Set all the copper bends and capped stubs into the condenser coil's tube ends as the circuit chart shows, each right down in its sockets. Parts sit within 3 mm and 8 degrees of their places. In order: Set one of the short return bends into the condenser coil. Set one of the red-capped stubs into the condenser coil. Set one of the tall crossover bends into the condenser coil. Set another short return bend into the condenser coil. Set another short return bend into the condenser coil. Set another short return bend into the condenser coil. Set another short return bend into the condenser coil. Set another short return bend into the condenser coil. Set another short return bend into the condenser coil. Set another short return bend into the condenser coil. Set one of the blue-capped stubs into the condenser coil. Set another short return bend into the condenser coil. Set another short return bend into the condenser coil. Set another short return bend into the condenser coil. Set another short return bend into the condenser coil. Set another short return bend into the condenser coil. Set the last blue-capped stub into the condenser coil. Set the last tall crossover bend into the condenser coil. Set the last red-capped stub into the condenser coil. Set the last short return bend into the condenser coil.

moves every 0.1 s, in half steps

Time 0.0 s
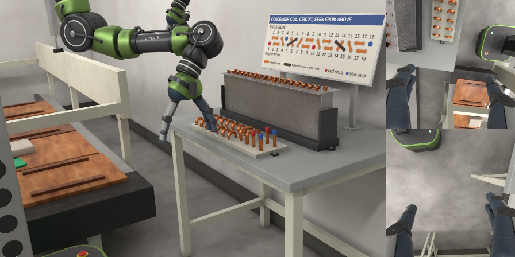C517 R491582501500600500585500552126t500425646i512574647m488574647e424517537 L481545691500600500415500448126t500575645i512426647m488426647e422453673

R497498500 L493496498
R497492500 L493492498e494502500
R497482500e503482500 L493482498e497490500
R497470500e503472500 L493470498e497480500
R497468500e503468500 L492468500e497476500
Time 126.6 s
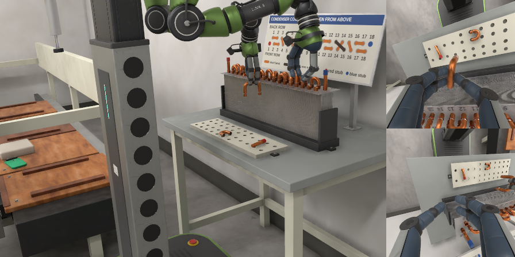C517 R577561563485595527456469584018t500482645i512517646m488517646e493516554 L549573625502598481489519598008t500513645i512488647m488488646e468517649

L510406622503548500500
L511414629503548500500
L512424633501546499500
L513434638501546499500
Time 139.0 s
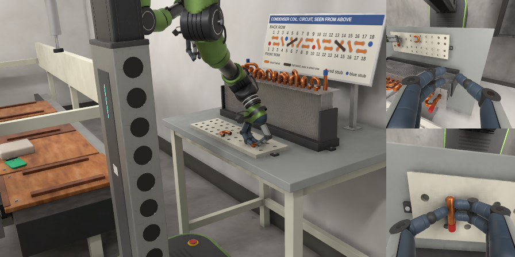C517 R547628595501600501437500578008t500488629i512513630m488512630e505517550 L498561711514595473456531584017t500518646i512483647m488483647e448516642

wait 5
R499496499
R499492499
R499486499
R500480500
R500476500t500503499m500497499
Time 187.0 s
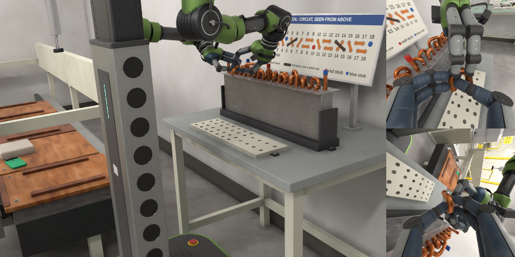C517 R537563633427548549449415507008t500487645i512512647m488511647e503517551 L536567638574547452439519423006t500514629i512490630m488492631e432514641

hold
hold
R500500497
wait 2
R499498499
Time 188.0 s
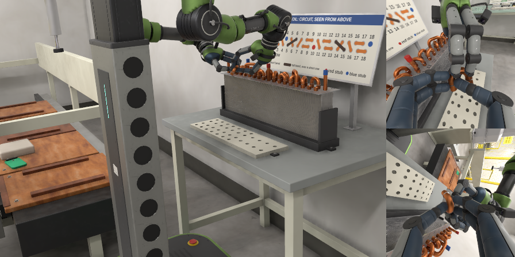C517 R537563633427548549449415507008t500487645i512512647m488511647e503517551 L536566638574547452439519423006t500514629i512490630m488492631e432514641

Lt500502500i500498500m500498500
Lt500503500i500497500m500497500
Lt500503500i500496500m500496499
Lt500501500m500494499
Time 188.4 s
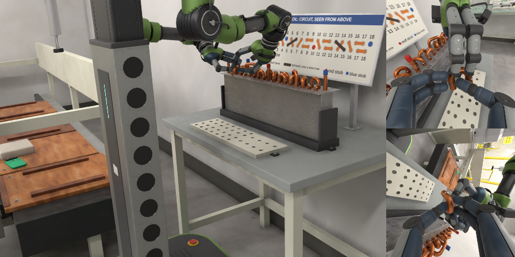C517 R537563633427548549449415507008t500487645i512512647m488511647e503517551 L536567638574547452439519423012t500517629i512487630m488489631e432513641

Li500498501m500495500
Lt500499500m500497500
hold
Li500499500
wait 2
L497498500
L494496503
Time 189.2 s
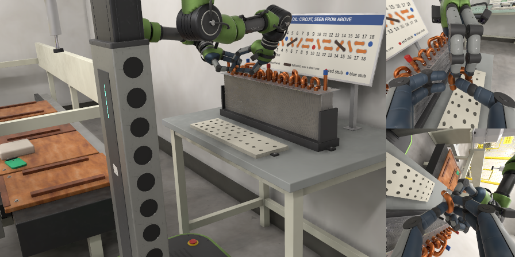C517 R537563633427548549449415507008t500487645i512512647m488511647e503517551 L536566638574547452439519423014t500516629i512485631m488485631e432513641

L488494505
L481488509
L474484513
L468480516
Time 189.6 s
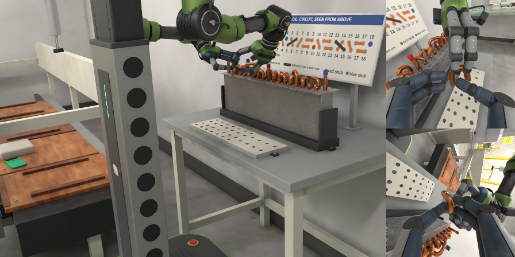C517 R537563633427548549449415507008t500487645i512512647m488511647e503517551 L534565640574547452439519423014t500516629i512485631m488485631e431513639

R501494499497504500500 L465480519
R510482499492510500500 L464478520
R520472501487520501500 L467478526506502497500
R532466503480530502500i500495498 L471478533513504491500
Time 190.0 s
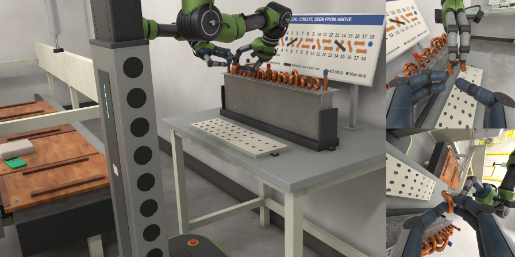C517 R539560633430550551449415514008t500487645i512512647m488511647e503517551 L529562644574547453439520424014t500516629i512485631m488485631e430512635

R539466504477538502500 L480482540522508485500
R545470504474542502500 L491486544529512481500
R547474503474544502500 L498490545533514480500
R548478502476546501500 L503494544536516480500
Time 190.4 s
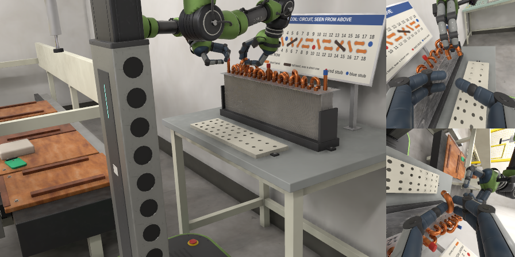C517 R546556634441556558456417536007t500487645i512512647m488511647e504517553 L527559651576546455437537432014t500516629i512485631m488485631e432512632

R550480500477546499500 L503496544536518480500
R548482499477548499500 L503496544536520480500
R548482496479548498500 L500498544537520482500
R548484493479548498500 L498498542537522482500
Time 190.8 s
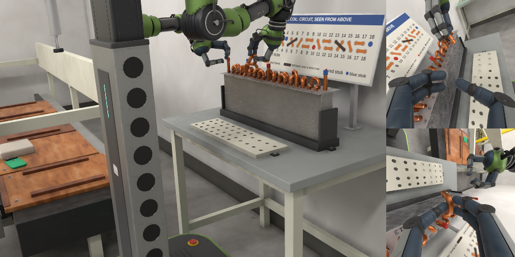C517 R554554634457564564468423555007t500487645i512512647m488511647e506518554 L528559658577546456436555447014t500516629i512485631m488485631e434513632

R550486492480548496500 L496500542537522484500
R550488489482548498500 L496498542539524486500
R550488486483548497500 L493500542537524487500
R551488485483548497500 L491500544537524490500
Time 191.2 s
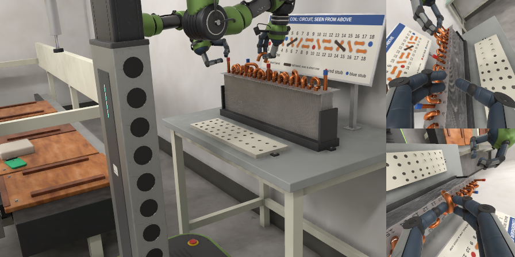C517 R561552632473570566481429567007t500487645i512512647m488511647e507518555 L528559663575548455436568465014t500516629i512485631m488485631e437513633

R552488482483548494500 L489502543537526490500
R550490481483548494500 L487500545537526493500
R552490479485548492500 L484502545537528493500
R555490479486550491500 L483502546537528496500
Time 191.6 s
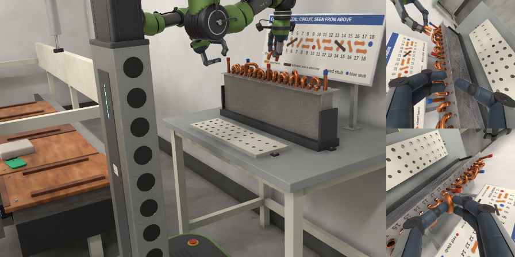C517 R571551629494577564500436577007t500487645i512512647m488511647e508518556 L526560671571554455436577492014t500516629i512485631m488485631e439514634

R556488478489550488500 L481502545535528497500
R557488477491550487500 L479502545534530498500
R558488474493550487500 L477502546534530501500
R556490472493550487500 L473502547535530503500
